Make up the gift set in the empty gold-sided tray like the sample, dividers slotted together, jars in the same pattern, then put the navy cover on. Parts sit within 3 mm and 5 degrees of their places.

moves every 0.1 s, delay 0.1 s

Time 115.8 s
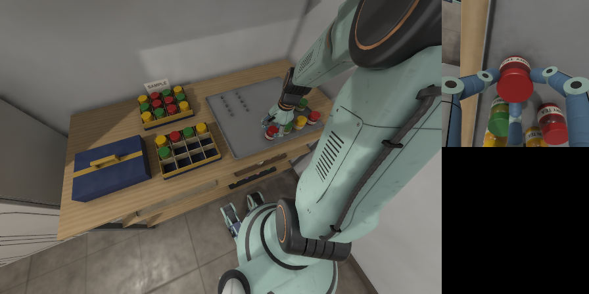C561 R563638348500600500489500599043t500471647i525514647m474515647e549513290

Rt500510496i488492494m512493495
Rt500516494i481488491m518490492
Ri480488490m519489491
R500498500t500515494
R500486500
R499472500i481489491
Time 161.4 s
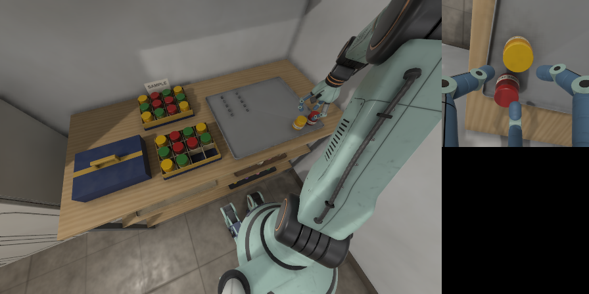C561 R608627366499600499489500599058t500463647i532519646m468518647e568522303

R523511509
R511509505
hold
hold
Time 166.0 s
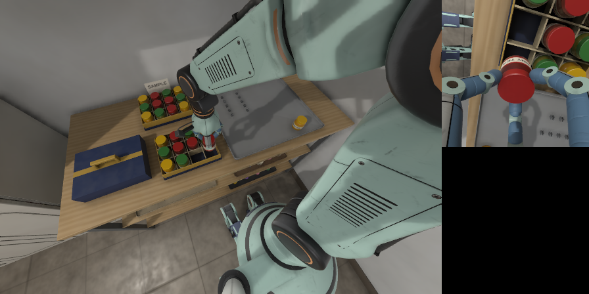C561 R489618322500600500490500599040t500473646i525514646m475514646e540507271

R474511491
R487508496
R496503499
hold
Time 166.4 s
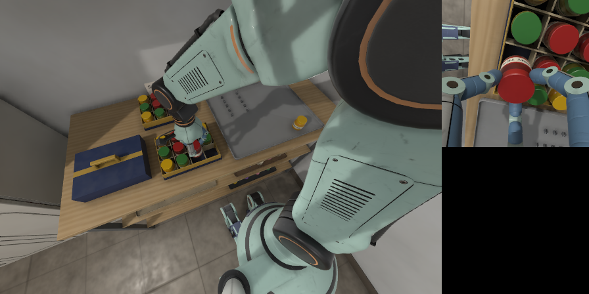C561 R477621318500600499490501599040t500473646i525514646m475514646e534509275

hold
R500513500
R500528500
R500534500
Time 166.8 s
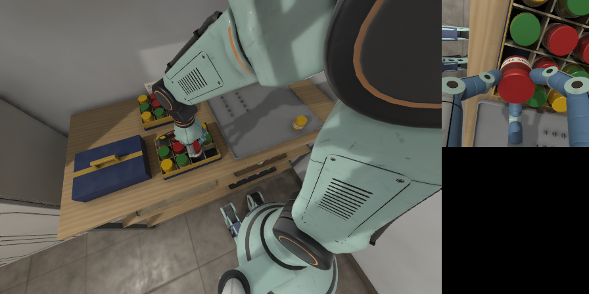C561 R477622318499600499490501599040t500473646i525514646m475514646e533510276

R500531500
R501524499
R501515500
R500507500
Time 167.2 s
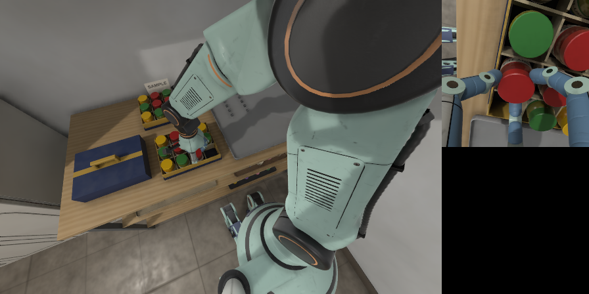C561 R477636318500600499490501599040t500473646i525514646m475514646e527513281

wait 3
Rt500511496i486493494m514492494
Rt500504499i495498499m505497499
Rt500499500i501500500m499500500
Rt500497500i503501500m497502500
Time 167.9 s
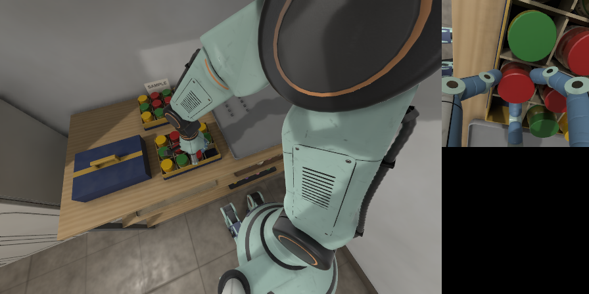C561 R477638318499600499490501599041t500473646i525514646m475515646e526514282

Rt500495500i504502500m496502500
Rt500491500i507504500m494504500
Ri505503500m495503500
Rt500496500m497502500
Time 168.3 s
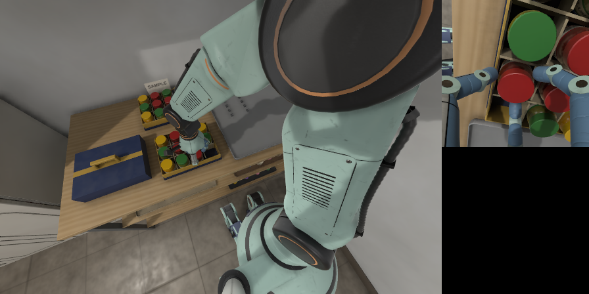C561 R477638318499600499490501599050t500467646i529516646m471517646e526513282

R500498500t500499500
R501486500
R504473502
R519472507
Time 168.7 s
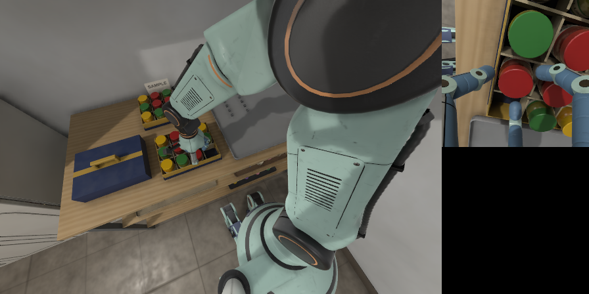C561 R478634318499600499490501599058t500463646i532518646m468519646e527513281

R535480513
R545490517
R548497519
R550500519
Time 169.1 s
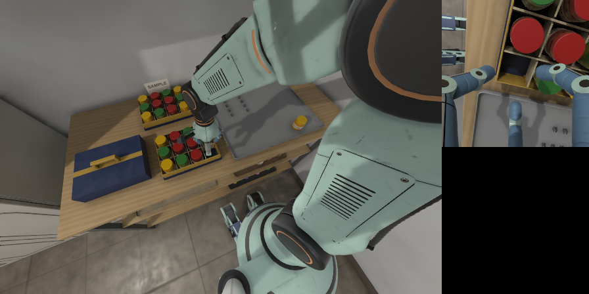C561 R493627324499600499490501599058t500463646i532518646m468519646e537509275

R551500519
R551501519
R552501520
R551501519
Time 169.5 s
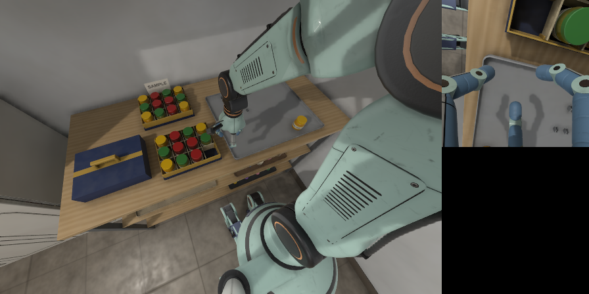C561 R515627332499600499490501599058t500463646i532518646m468519646e542507273

R551500520
R551500519
R552501520
R551501520
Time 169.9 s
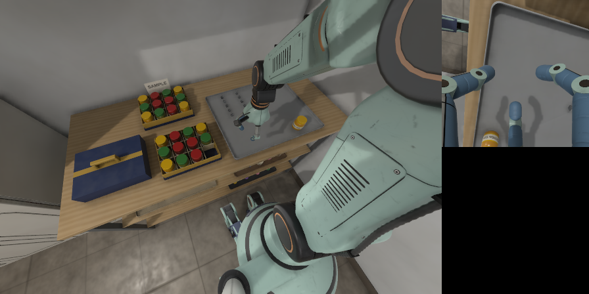C561 R537627340499600499490500599058t500463646i532518646m468519646e544507274

R551501520
R550501519
R552501520
R552501520
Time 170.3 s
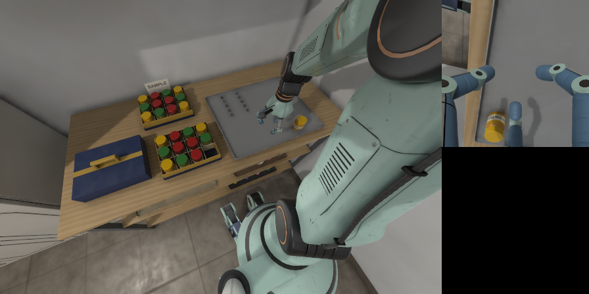C561 R559627348499600500489500599058t500463646i532518646m468519646e547509281

R552501520
R552501520
R550501520
R548501519
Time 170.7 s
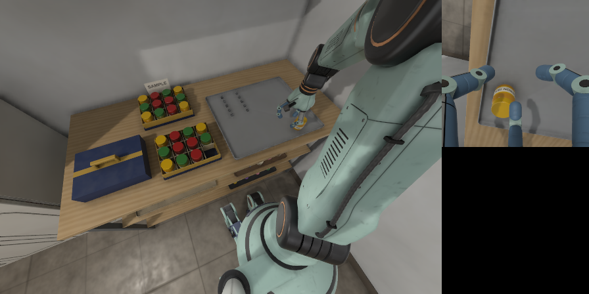C561 R582627356499600500489500599058t500463646i532518646m468519646e554513290

R544503517
R534508513
R523511509
R512508505
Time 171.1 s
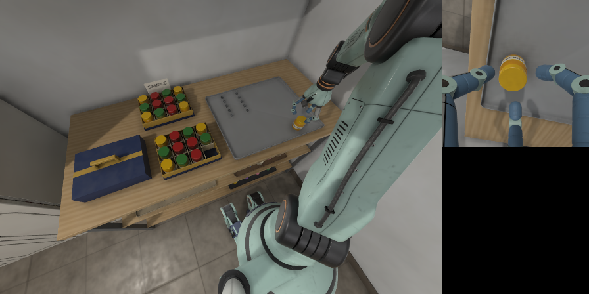C561 R598629362499600499489500599058t500463646i532518646m468519646e562518299

hold
R500500500
hold
R500502500t500505500i496498500m504498500
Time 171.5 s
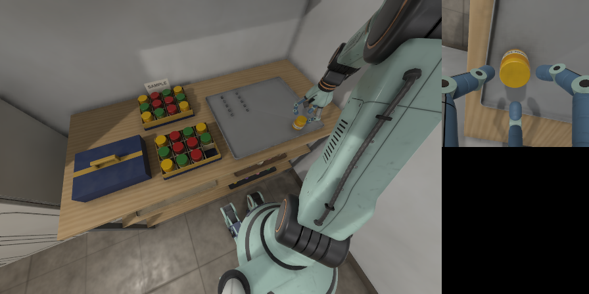C561 R600630363500600500489500599058t500463646i532518646m468519646e564520301

R500511499
R499520499m504498500
R500519500t500504500i496498500m504497500
R500514500t500504500m504497500
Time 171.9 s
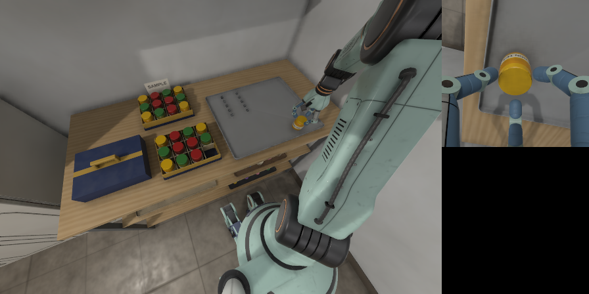C561 R600636362500600500489500599049t500468646i529516646m472517646e565521303

Rt500504500i497498500m504498500
Rt500499500i497498500m504498500
R500500500t500500501i500501500m501500500
Rt500506498i493497498m507496497
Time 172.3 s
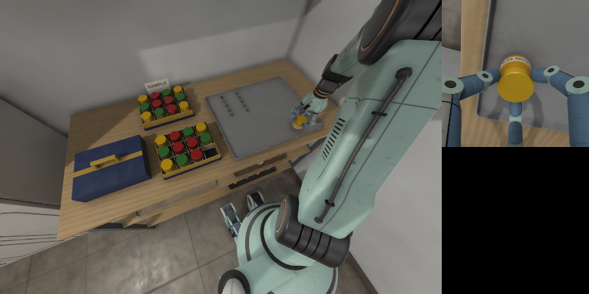C561 R600638363500600500489500599044t500470647i526515646m475515647e565522304

Rt500513496i486493495m514492494
Rt500516494i481489492m519489491
hold
R500497500
R500485500
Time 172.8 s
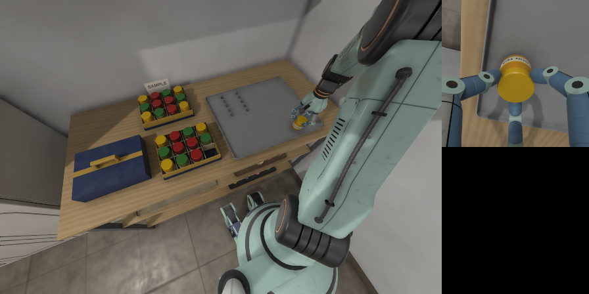C561 R600638362500600500489500599040t500472646i525514646m476514646e565522304

R499470500
R494457498
R486455494
R471468489
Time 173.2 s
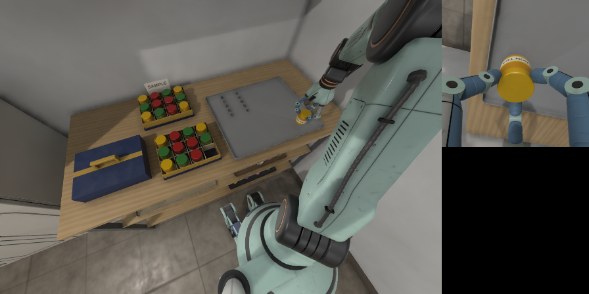C561 R599624362500600500489500599040t500472646i525514646m476514646e562518299

R456483484
R450494482
R449498481
R448500480
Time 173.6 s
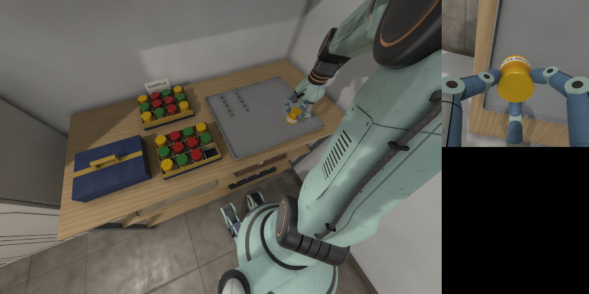C561 R580618355501600500490500599040t500472646i525514646m476514646e553512287

R447499480
R447499480
R448500481
R448500481
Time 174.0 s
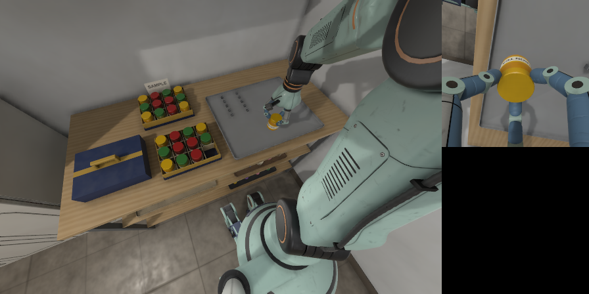C561 R557618347501600500490500599040t500472646i525514646m476514646e547508276

R447500481
R447500481
R447500481
R447499481
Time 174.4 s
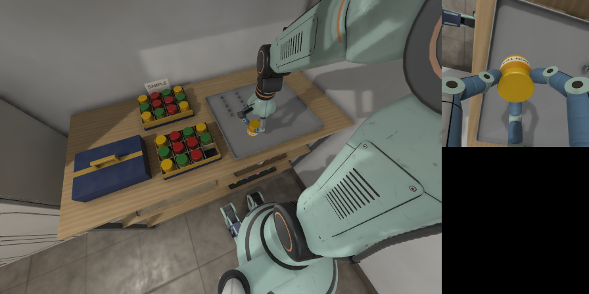C561 R534618339501600500490500599040t500472646i525514646m476514646e545506269

R447499481
R447500481i481490492m518491492
R447500481
R449501482
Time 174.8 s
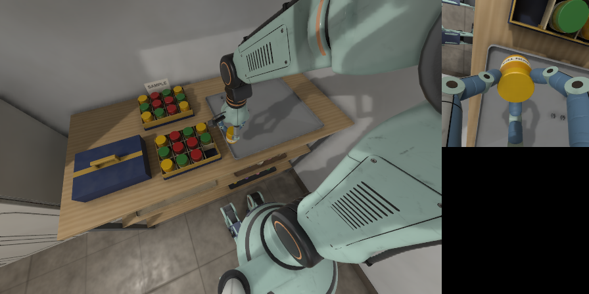C561 R512618331501600500490500599040t500473646i525514646m476514646e545506267

R454502484
R463507487
R474511491
R486508496
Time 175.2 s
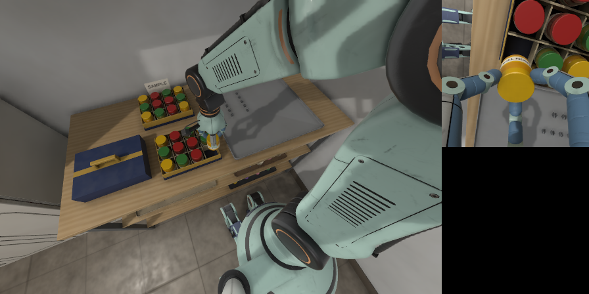C561 R494620324500600500490500599040t500473646i525514646m476514646e541507271

R496503499
hold
hold
R501513500
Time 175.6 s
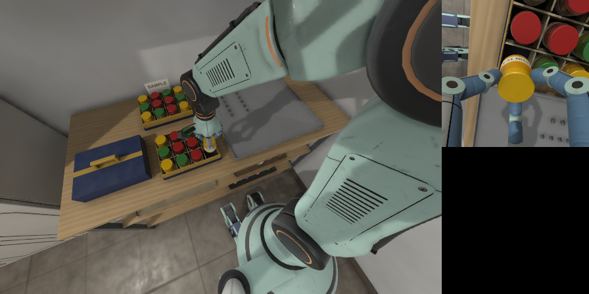C561 R492621324500600499490501599040t500473646i525515646m476514646e539508273

R501527500499499501500
R500533501
R500532500
R500524499
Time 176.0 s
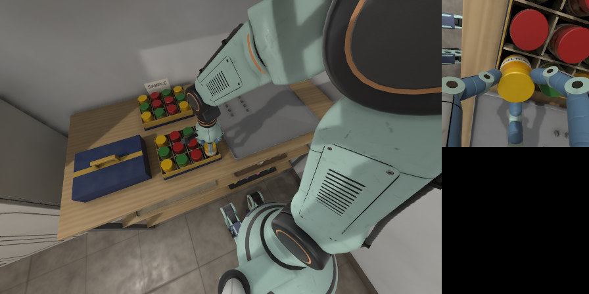C561 R492630324499600498489502599040t500473646i525515646m476514646e536509277

R500515499
R500507500
R500502500
hold
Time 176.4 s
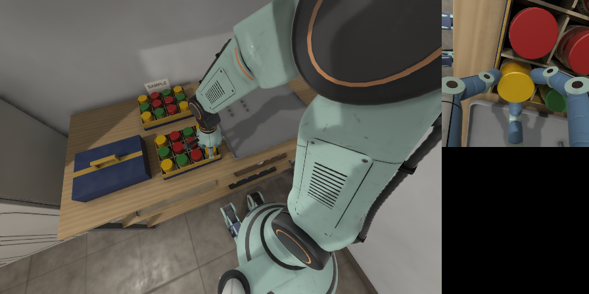C561 R492638324499600499489501599040t500473646i525515646m476514646e532512282

hold
Rt500507498i490495497m510495497
Rt500501500i499500500m501500500
Rt500498500i502501500m498501500
Rt500496500i503502500m497502500
Rt500492500i506504500m493504500
Rt500492500i506504500m493504500
Rt500495500i504502500m495502500
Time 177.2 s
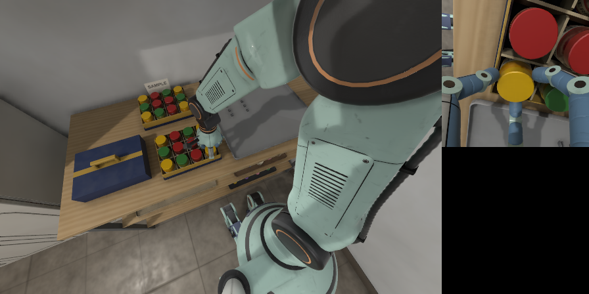C561 R492638324499600499489501599048t500468647i529517646m473516646e532512281

Ri501500500m498501500
R500492500
R500478500
R497464500
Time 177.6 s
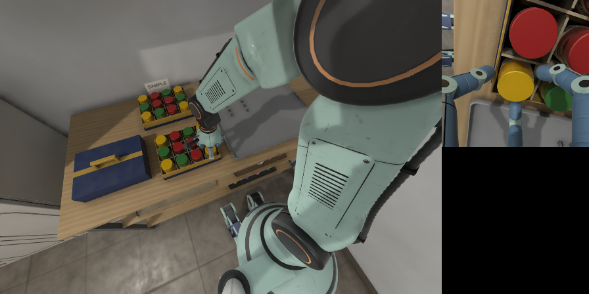C561 R492637324499600499489501599058t500463647i532519647m468518646e533511281

R490456498500499500500
R476463496500497500500
R459479494500496499500
R449493493500496499500
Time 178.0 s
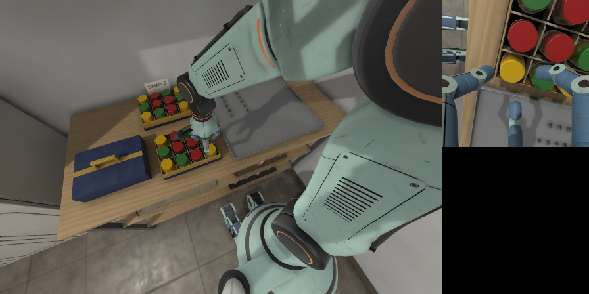C561 R487621323498600499487501599058t500463647i532518647m468518646e538508274

R446499493500496500500
R444500491500496501500
R445500491500496501500
R446501492500496500500
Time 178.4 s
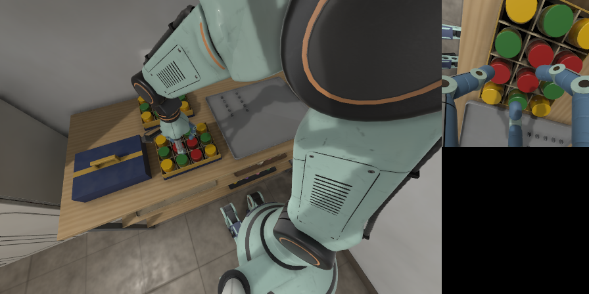C561 R464618320500600499481501598058t500463647i532518647m468518646e527512279

R445501492500496500500
R446501491500496501500
R445500491500496501500
R445500491501496501500
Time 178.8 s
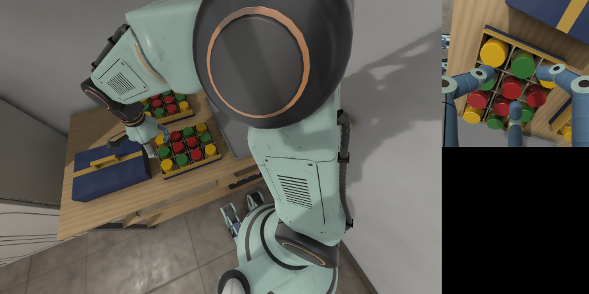C561 R444619317500600499476501597058t500463647i532518647m468518646e511520282

R446501492501496501500
R445501491500496501500
R446501492500496500500
R446501492500496500500
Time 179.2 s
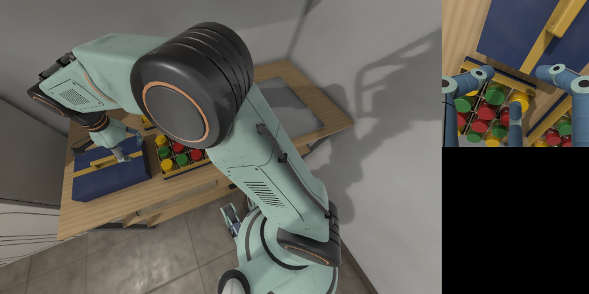C561 R417618313500600500469500595058t500463647i532518647m468519646e494531283

R449501492500496501500
R457503494501497501500
R468508496
R480509498
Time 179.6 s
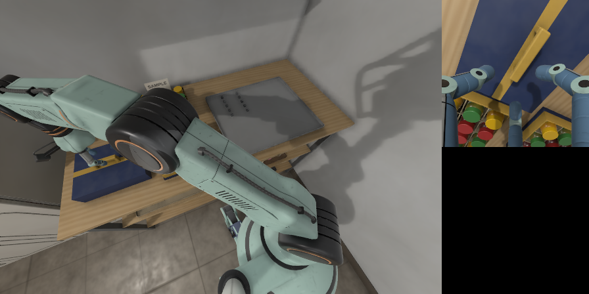C561 R395619310501600500464500593058t500463647i532518647m468519646e477551282

R491505499500500501500
hold
hold
hold
